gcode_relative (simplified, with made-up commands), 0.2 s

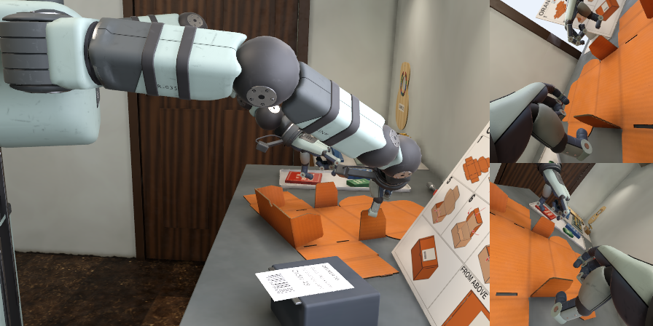R 649 -113 76, 2 32 -95, 53 80 28, 31, tips 13 9 91, 13 69 91, 5 37 62, -8 34 56. L 636 95 76, 30 -10 -95, -67 69 -28, 31, tips 13 -9 91, 13 -69 92, 5 -36 62, -8 -34 55. Base. Camera 166 -906 390, 26 94 -25, 97 -26 1

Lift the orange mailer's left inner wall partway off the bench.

T1 G91 G1 X-22.0 Y-35.1 Z5.0 A-1.1 B-0.7 C6.7 S30.7
T2 G91 G1 X-26.0 Y31.4 Z6.2 A1.9 B-0.4 C-6.6 S31.0
